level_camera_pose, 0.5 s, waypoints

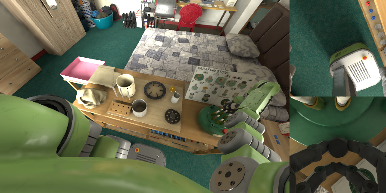R 639 674 305, -7 100 -4, -50 0 87, 19, tips 19 -17 146, 18 18 146, -18 1 145, -18 -8 146. L -496 731 117, 0 100 0, 70 0 71, 126, tips 18 74 147, 18 -74 147, -18 -74 147, -18 74 147. Base. Camera 781, 0 85 53, 100 0 0
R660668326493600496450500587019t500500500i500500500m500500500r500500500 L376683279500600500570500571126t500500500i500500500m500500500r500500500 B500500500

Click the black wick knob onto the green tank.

R659673326493600496450500587004t499528485i499460476m500463471r500538472
